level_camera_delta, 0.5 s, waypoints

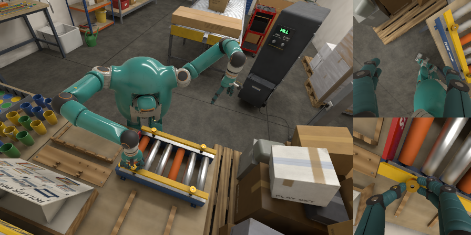R -114 785 370, -1 100 0, 98 1 18, 21, tips 0 -20 146, 12 17 146, -12 17 146. L 333 592 727, 0 100 0, -78 0 -62, 126, tips 0 75 145, 12 -74 147, -12 -74 147. Base. Camera 930, 9 73 67, 99 -12 0

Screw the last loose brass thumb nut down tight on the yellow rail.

R501499499500412500511t500495499i500505500m500505500 L500500500 B500500500
